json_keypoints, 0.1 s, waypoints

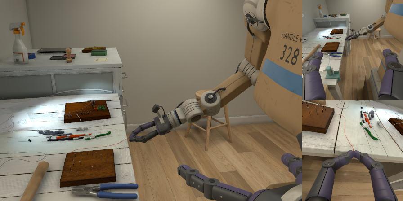R 365 -479 764, 90 -11 -43, -4 -99 16, 0, tips 0 -4 147, 0 7 148. L 284 118 1011, 0 -98 -18, -100 0 1, 126, tips 0 75 146, 0 -74 147. Camera 454 402 1210, -16 -93 -32, -98 17 0
{"right": {"points": [257.3, -465.9, 815.5, 365.5, -468.6, 762.5, 364.7, -488.4, 765.8], "thumb": [0.0, -3.6, 146.9], "index": [0.0, 7.0, 148.1]}, "left": {"points": [284.7, 236.5, 1032.3, 211.4, 118.4, 1011.9, 357.5, 118.3, 1010.6], "thumb": [0.0, 74.6, 146.0], "index": [0.0, -74.1, 146.5]}}

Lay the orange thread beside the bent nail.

{"right": {"points": [286.8, -450.9, 865.0, 372.1, -461.2, 780.6, 373.9, -480.1, 787.1], "thumb": [0.0, 11.8, 139.1], "index": [0.0, -16.9, 136.0]}, "left": {"points": [285.8, 237.1, 1031.8, 212.4, 119.0, 1011.3, 358.5, 118.9, 1010.1]}}
